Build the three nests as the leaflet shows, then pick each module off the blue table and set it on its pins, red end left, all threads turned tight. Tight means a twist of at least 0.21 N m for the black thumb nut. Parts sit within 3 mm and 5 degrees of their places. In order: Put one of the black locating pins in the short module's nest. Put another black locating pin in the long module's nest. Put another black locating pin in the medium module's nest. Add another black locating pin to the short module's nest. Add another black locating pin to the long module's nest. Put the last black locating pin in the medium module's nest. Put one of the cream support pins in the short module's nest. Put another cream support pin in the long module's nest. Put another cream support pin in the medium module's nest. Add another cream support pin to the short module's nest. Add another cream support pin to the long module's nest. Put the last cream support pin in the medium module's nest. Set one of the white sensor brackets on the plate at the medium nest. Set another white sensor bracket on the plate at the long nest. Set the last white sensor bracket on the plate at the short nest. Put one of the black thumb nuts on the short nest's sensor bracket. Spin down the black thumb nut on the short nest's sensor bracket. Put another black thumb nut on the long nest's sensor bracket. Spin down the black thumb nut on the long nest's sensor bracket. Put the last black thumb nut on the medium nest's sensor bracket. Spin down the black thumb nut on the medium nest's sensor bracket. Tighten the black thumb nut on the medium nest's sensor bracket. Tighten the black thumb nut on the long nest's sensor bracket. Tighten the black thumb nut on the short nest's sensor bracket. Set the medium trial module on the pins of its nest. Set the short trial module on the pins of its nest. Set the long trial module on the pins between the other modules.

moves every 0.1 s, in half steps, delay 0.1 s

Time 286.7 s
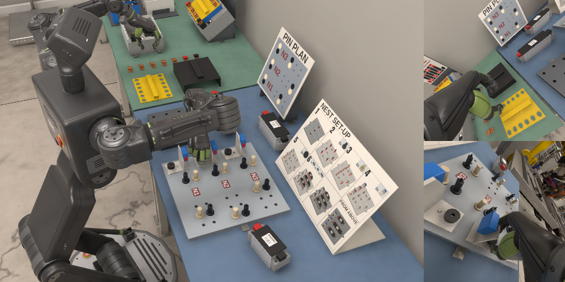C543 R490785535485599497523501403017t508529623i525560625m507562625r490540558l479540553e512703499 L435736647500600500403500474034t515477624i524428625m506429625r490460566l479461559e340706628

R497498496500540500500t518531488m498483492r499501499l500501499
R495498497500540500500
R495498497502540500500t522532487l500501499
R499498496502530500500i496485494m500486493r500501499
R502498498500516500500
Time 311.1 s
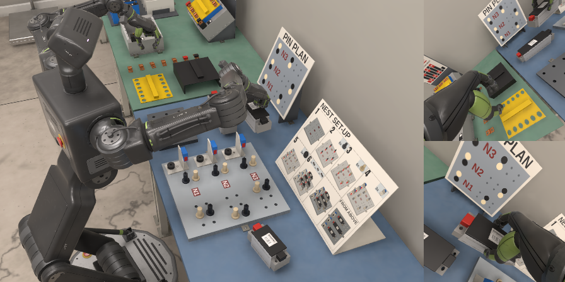C543 R536757574499600501590500544052t516514624i524581625m506581626r490543556l478542551e513687487 L435736647500600500403500474034t515477624i524428625m506429625r490460566l479461559e339706628

R443464494498496500500
R449468495500496502500
R457474496500496500500
R465478495
R471482496500498500500
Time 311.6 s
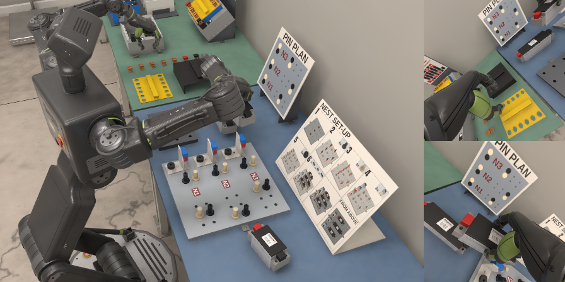C543 R521750573499600501588501548052t516514624i524581625m506581626r490543556l478542551e511680486 L435736647500600500403500474034t515477624i524428625m506429625r490460566l479461559e340706628

R479488497
R487492496
hold
hold
hold
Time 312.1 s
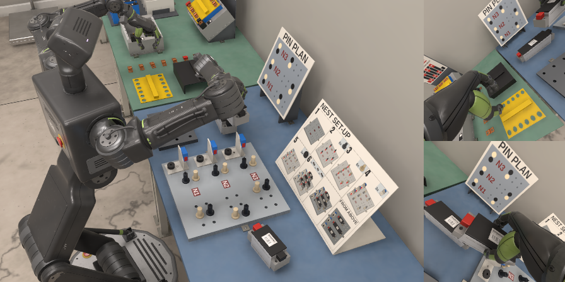C543 R516749573499600501587501549052t516514624i524581625m506581625r490543556l478542551e511679486 L435736647500600500403500474034t515477624i524428625m506429625r490460566l479461559e340706628

B498497497
B494488490
R499490492 B488476480
Rt501534491 B481465469
B475456461
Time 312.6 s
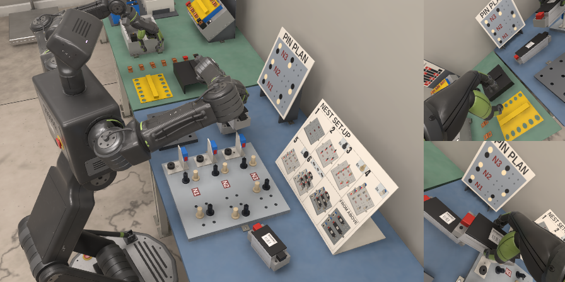C543 R519750566499600500589501546052t516514624i524581625m506581626r490543556l478542551e511679477 L439737642501600499403500477034t515477624i524428625m506429625r490460566l479461559e344706624

B472450456
B471448454
B471449454
B473452457
B477459464
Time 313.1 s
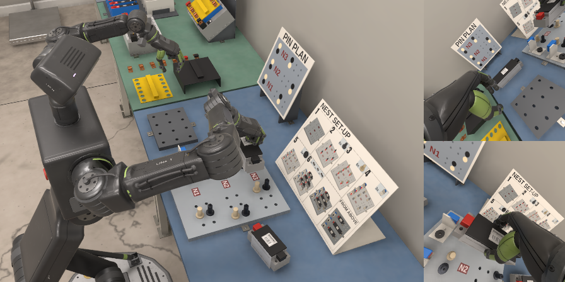C543 R529750512499600501595501531052t515514624i524581625m506581626r490543556l478542551e506679429 L463735601500600500400500494034t515477624i524428625m506429625r490460566l479461559e366706601

B483469472
B489480482
B496492493
hold
hold
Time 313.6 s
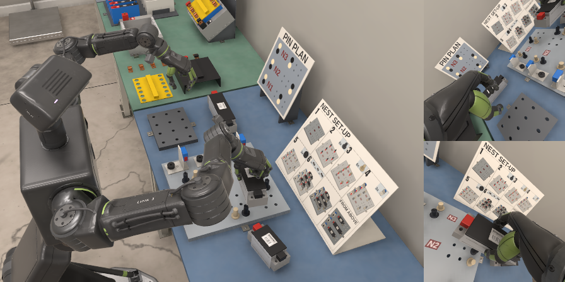C543 R531750483499600502598501522052t514514624i524581625m506581625r490543556l478542551e500680403 L473735577500600500400500502034t515477624i524428625m506429625r490460566l479461559e376706587

hold
hold
hold
hold
hold
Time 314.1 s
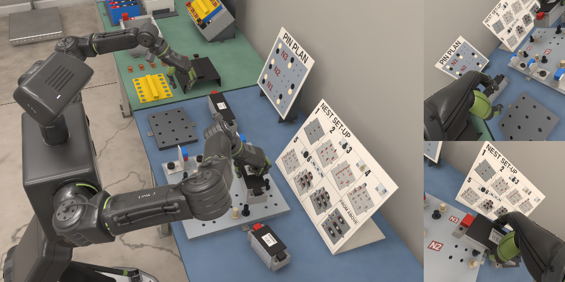C543 R530750485499600501597501522052t514514624i524581625m506581626r490543556l478542551e501679403 L473736579500600500400500502034t515477624i524428625m506429625r490460566l479461559e376706587

hold
hold
R490490499
R480492499500498500500
R470494502
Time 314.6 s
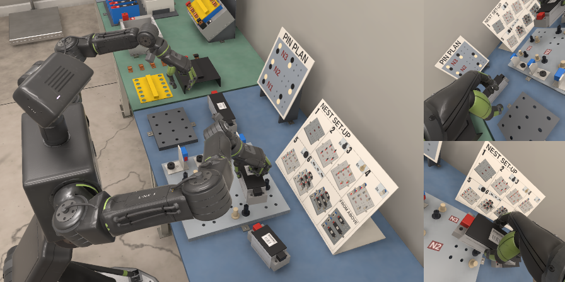C543 R530750485499600501597501522052t514514624i524581625m506581626r490543556l478542551e501679403 L473736579500600499400500502034t515477624i524428625m506429625r490460566l479461559e376706587

R464496505500498500500
R457496510500496500500
R449498511500494500500
R439502512500494500500t504534491
R431506514500494500500
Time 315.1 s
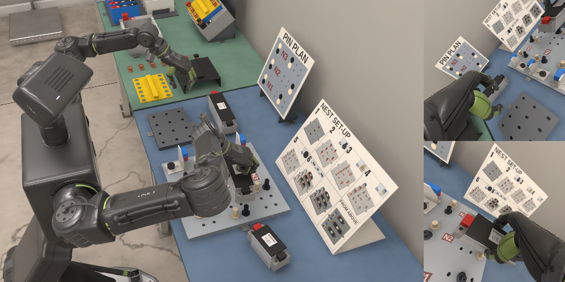C543 R520751488499600501597501526052t515514624i524581625m506581626r490543556l478542551e500679406 L473736579500600500400500502034t515477624i524428625m506429625r490460566l479461559e376706587

R426508516500494500500
R424508519500494500500
R428510516500494500500
R435512513500494500500
R447512511500496500500
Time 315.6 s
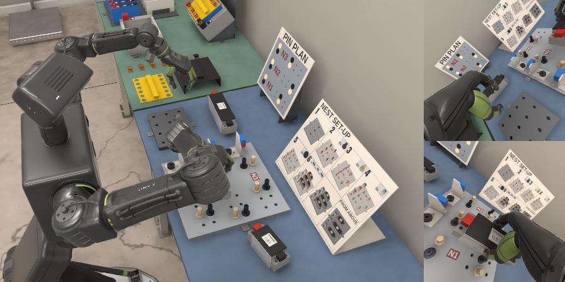C543 R500756493499600501595501531052t516514625i524581625m506581626r490543556l478542551e500679415 L473736579500600500400500502034t515477624i524428625m506429625r490460566l479461559e376706587

R455514508500496500500
R466514505
R478514503500498500500
R488512500
R494508497
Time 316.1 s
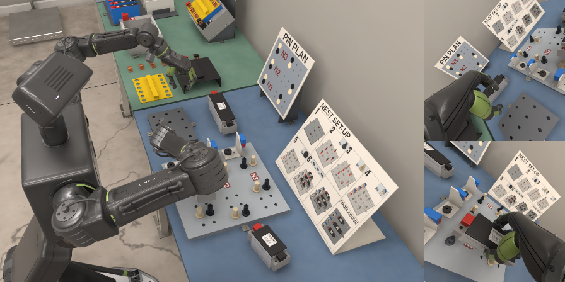C543 R489762495499600501594501534052t516514625i524581625m506581626r490543556l478542551e499682423 L473736579500600500400500502034t515477624i524428625m506429625r490460566l479461559e376706587

hold
R500492498
Rt501534491m500483496
hold
hold
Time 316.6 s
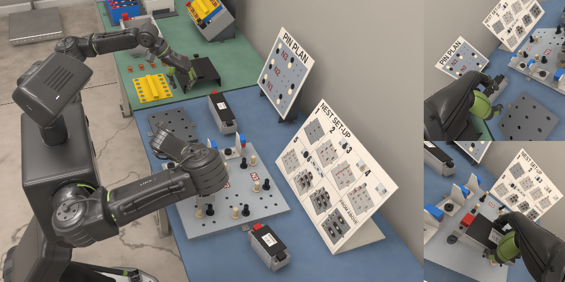C543 R489764495499600501594501534052t516514625i524581625m506581626r490543556l478542551e500683424 L473736579500600500400500502034t515477624i524428625m506429625r490460566l479461559e376706587

hold
R497488496
hold
hold
hold
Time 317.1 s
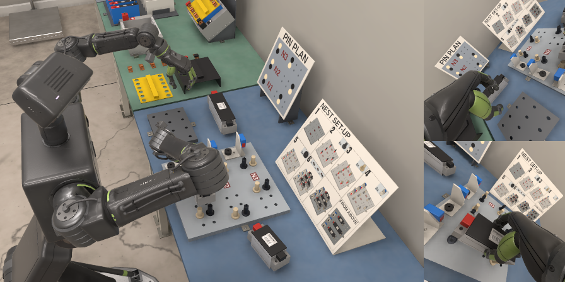C543 R489764495499600501594501534052t515514624i524581625m507581626r490543556l478542551e500683424 L473736579500600500400500502034t515477624i524428625m506429625r490460566l479461559e376706587

R494500497498500498500
R492508497494502497500
R492506497
R495500497
R497500496
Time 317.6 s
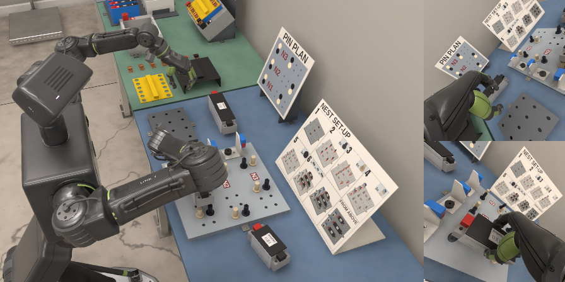C543 R488767495500600498594501534052t515514624i524581625m507581626r490543556l478542551e499684427 L473736579500600500400500502034t515477624i524428625m506429625r490460566l479461559e376706587

R499502496
R499502496
R498500498
R498500498e497502508
R498500498e497504508
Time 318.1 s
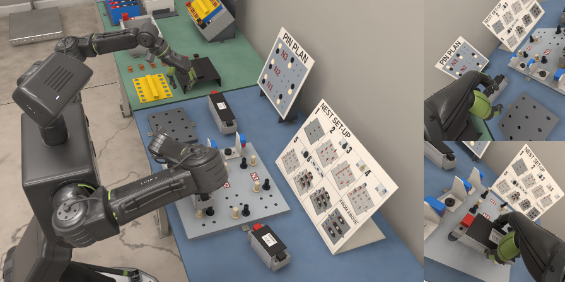C543 R488770495500600498594501534052t515514624i525581625m507581626r490543556l478542551e499686428 L473736579500600500400500502034t515477624i524428625m506429625r490460566l479461559e376706587

R497500496e497502506
R497498496e498498502
Rt503534491m499482495e498500502
hold
hold
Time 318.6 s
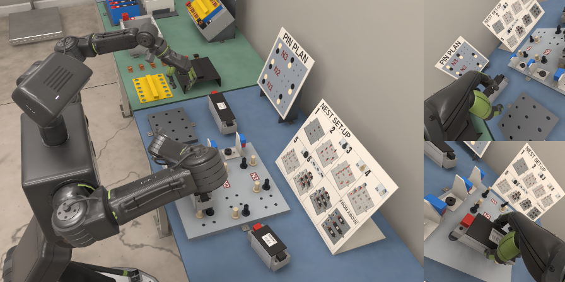C543 R488771495500600498594501534052t515514624i524581625m507581626r490543556l478542551e499687429 L473736579500600500400500502034t515477624i524428625m506429625r490460566l479461559e376706587

R499500496t502518497i499491499m499491498
Rt500501500i500500501m501500500
Rt500498500i500502500m500502500
Rt500496500i500504500m500504500
Rt500489499i500510499m500510499r500499502l500499502
Rr500500504l500499504
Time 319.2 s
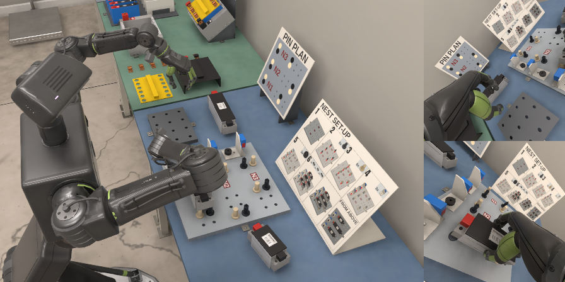C543 R488771495500600498594501534058t515511624i525583626m507584626r490543556l478542551e500687428 L473736579500600500400500502034t515477624i524428625m506429625r490460566l479461559e377706587

Rt500495500i499503500m500503500r500499504l500499503
Rr500497504l501498503
R498488498t500498500i499502500m499502500r500497504l501498503
R498470498t500498500r500499505l501499503
R505456491i500503500
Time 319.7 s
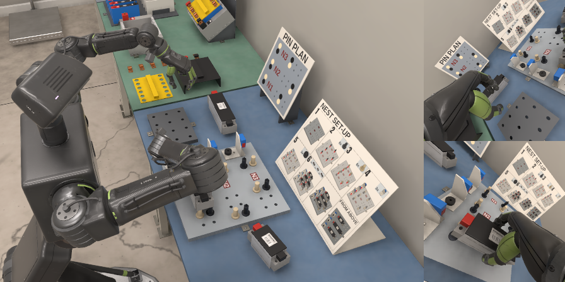C543 R488771495500600498594501534073t515502624i524590625m507590626r490540562l479539556e499686428 L473736579500600500400500502034t515477624i524428625m506429625r490460566l479461559e377706587

R515448480500498500500m500501500r500500502l500500502
R533454463500496502500r500500501
R557470444500492502500l500500501
R571488430502492502500
R578500425502492502500e504502395
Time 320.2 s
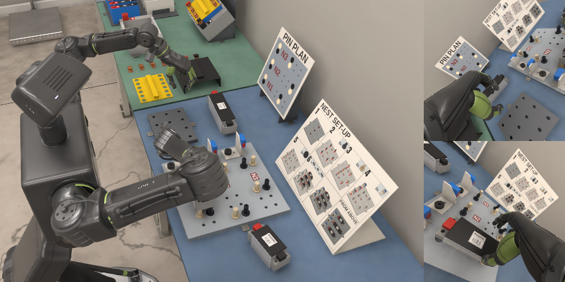C543 R495760488499600498593501537078t515500624i524593625m506593625r490540566l479539559e500680414 L473736579500600499400500502034t515477624i524428625m506429625r490460566l479461559e377706587

R578508425502490500500
R578512425502490500500
R576518425500490500500
R576520425500490500500
R576522425502490502500
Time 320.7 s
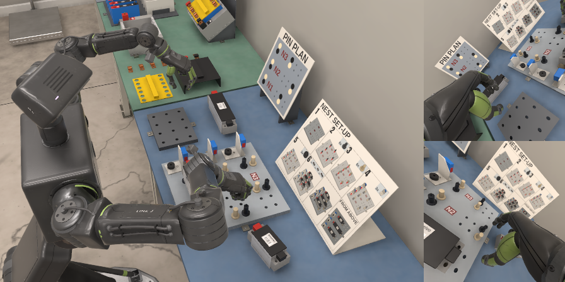C543 R517763468499600499589501545078t515500624i524593625m506593625r490540566l479539559e499683385 L473736579500600500400500502034t515477624i524428625m506429625r490460566l479461559e376706587

R576526425502492502500e482540428
R573526427502492500500e484540444
R567524432502492500500e486538456
R555520444500492500500e487532463
R541516458500494500500e493526481
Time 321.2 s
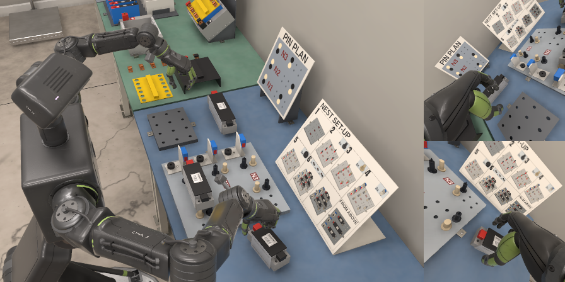C543 R538770449498600501585501553078t515500624i524593625m506593625r490540566l479539559e494693367 L473736579500600500400500502034t515477624i524428625m506429625r490460566l479461559e376706587

R523506477e497508492
R507502491e500504498
Re500504498
hold
hold
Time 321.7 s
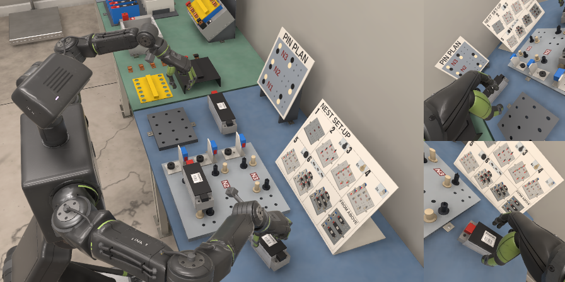C543 R544773443498600501584501555078t515500624i524593625m506593625r490540566l479539559e493696364 L473736579500600500400500502034t515477624i524428625m506429625r490460566l479461559e376706587

hold
hold
R498498500
hold
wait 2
R500516500
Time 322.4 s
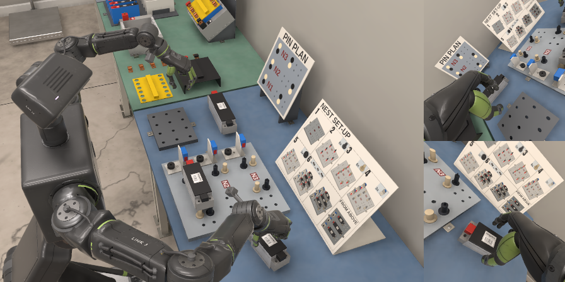C543 R544773444498600501584501555078t515500624i524593625m506593625r490540566l479539559e493696364 L473736579500600500400500502034t515477624i524428625m506429625r490460566l479461559e376706587

R502534502502500498500
R502542502
R500536500
R498522498
hold
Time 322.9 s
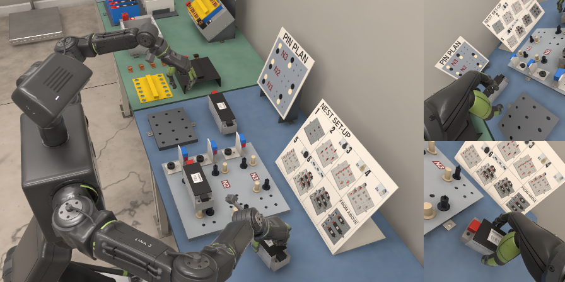C543 R545782444498600502584500555078t515500624i524593625m506593625r490540566l479539559e495701366 L473736579500600500400500502034t515477624i524428625m506429625r490460566l479461559e376706587

hold
hold
Rt500506500i500495500m500495500
hold
R500496498t500506500i500495500m500495500
Rt500506500i500495500m500495500
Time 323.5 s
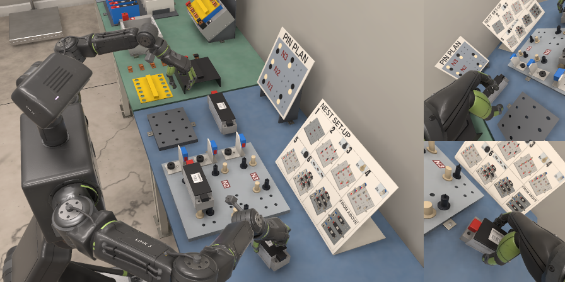C543 R545782444499600502584500555070t515504624i524589625m506590625r490540566l479539559e495701366 L473736579500600500400500502034t515477624i524428625m506429625r490460566l479461559e376706587

Rt500506500i500495500m500495500
Rt500505500i500495500m500495500
Rt500505500i500495500m500495500
Rt500499500i500495500m500495500
Rt500499500i500499500m500498500
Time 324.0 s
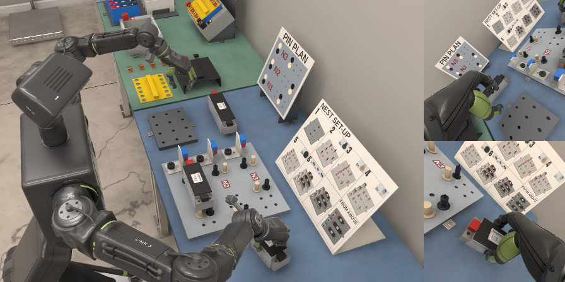C543 R545782444499600502584500555056t515511624i524582625m506582625r490540566l479539559e495701366 L473736579500600500400500502034t515477624i524428625m506429625r490460566l479461559e376706587

Rt500512499i500495500m500495499r500500499l500501499
Rt501526496i499490498m500490497r500500497l501501498
R498498498t503535493i499484498m500485496l501500497
Rr500500497l501500497
R500494500t503534492i499482498m499483496r500500497
R500490500i498482497r500500497l500500498
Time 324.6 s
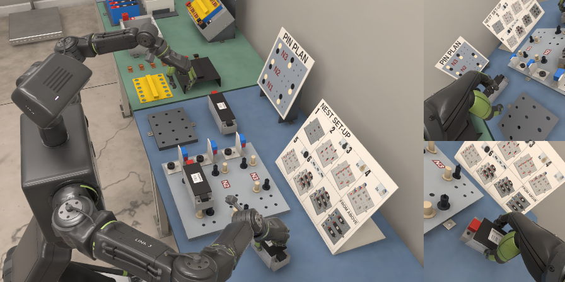C543 R545782444499600502584500555052t515513624i524581625m506581625r490540562l479539556e495701366 L473736579500600500400500502034t515477624i524428625m506429625r490460566l479461559e376706587

R500486500r500500497l500500498
R500482498
R498474500r500501497l500501498
R498468500
R498462502
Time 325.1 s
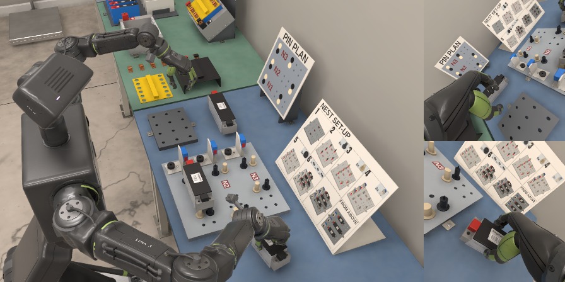C543 R545779444499600501584500555052t515513625i523580626m506580625r490540558l479540553e495700366 L473736579500600500400500502034t515477624i524428625m506429625r490460566l479461559e376706587

R497452506r499501499l500501499e499474504
R496446517
R496448529500502500500
R496452543500504500500t502534491i499483497r500501499l500501499
R496454555500506500500
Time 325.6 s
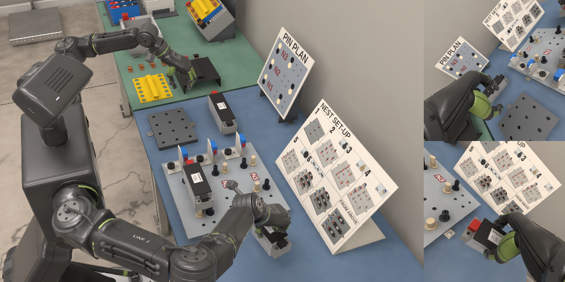C543 R545769449499600502584500554052t515513625i523580626m506580625r490541557l478541552e495695367 L473736579500600500400500502034t515477624i524428625m506429625r490460566l479461559e376706587

R493456568500506500500
R490458576500506500500
R490460586500508500500e523478580
R491464594500508498500e521478590
R491468598502508498500e517484597
